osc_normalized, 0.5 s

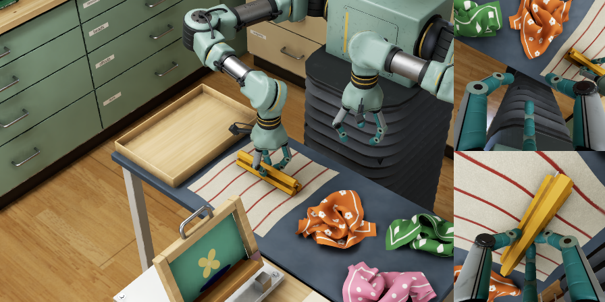R 446 -50 34, 0 0 -100, -100 0 0, 19, tips 0 -23 146, 12 9 143, -11 9 143. L 353 153 200, 0 0 -100, 86 -50 -1, 60, tips 0 38 147, 33 -19 147, -32 -19 147. Base. Camera 1497 855 1324, -53 -53 -66, -68 73 -5

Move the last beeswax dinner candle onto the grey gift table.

[0.001, 0.002, -0.006, 0.000, 0.000, 0.000, 0.94, 0.000, 0.000, 0.000, 0.000, 0.000, 0.000, 0.000, 0.000, 0.000, 0.000, 0.000, 0.000, 0.000, 0.000, 0.000, 0.15, 0.000, 0.000, 0.000, 0.000, 0.000, 0.000, 0.000, 0.000, 0.000, 0.000, 0.000, 0.000]
